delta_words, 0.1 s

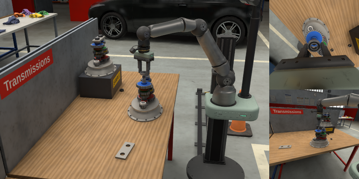R 44 594 1653, 0 100 0, -76 0 65, 46. Camera 863, -1 39 92, 100 2 0

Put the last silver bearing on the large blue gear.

R left 1 down 13 near 1 close 10
